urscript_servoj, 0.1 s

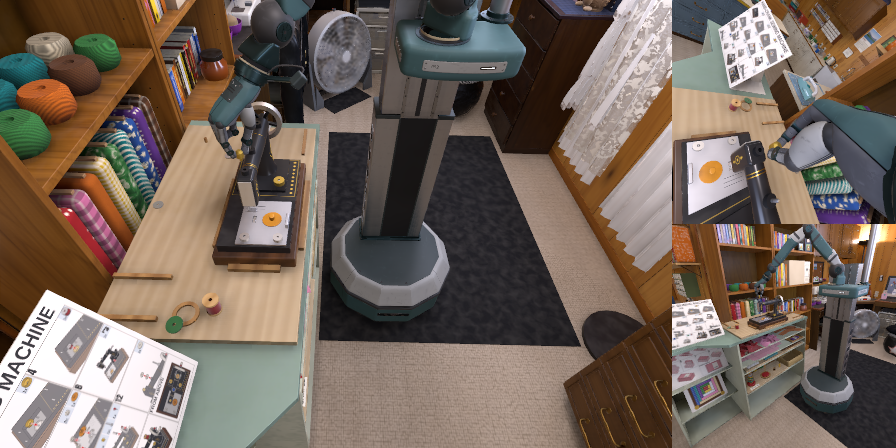R joints 51 35 102 5 -1, 454 -468 1143, 0 -2 -100, 64 -77 1, 1, tips 20 36 124, 16 59 126, 7 45 63. Torso joints 837. Base. Camera 1054 -281 1606, -66 1 -75, 0 100 2
servoj([0.8954, 0.6052, 1.7815, 0.0930, -0.0248])
rq_move(253)
set_thumb([0.020, 0.036, 0.124])
set_index([0.016, 0.059, 0.126])
set_middle([0.007, 0.045, 0.063])
set_torso([0.837])
set_base([0.000, 0.000, 0.0000])

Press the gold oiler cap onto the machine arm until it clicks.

servoj([0.8927, 0.6248, 1.7791, 0.0778, -0.0220])
rq_move(255)
set_thumb([0.018, 0.070, 0.107])
set_index([0.024, 0.021, 0.104])
set_base([0.000, 0.000, 0.0002])
